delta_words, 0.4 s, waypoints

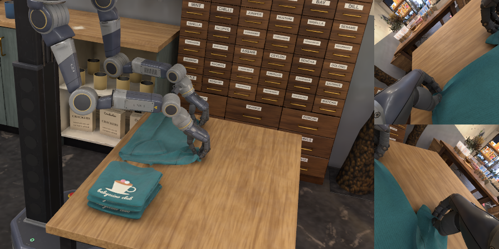R 113 827 1438, 1 100 0, 99 -1 17, 0, tips 15 43 122, 21 57 125, 4 56 124, -13 53 122, -28 55 109. L 121 827 1691, 1 100 0, -97 2 26, 0, tips 16 -41 123, 21 -56 125, 4 -55 125, -13 -51 122, -27 -52 109. Base. Camera 1642, 4 44 90, 100 -9 0

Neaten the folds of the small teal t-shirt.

R left 5 up 17 cw 2 tipright 1t501512495i500492497m500497499r500500500l500501500 L left 2 up 5 away 1 tipright 1t502486494i499511496m500504498r500500500l500500500 B500500500
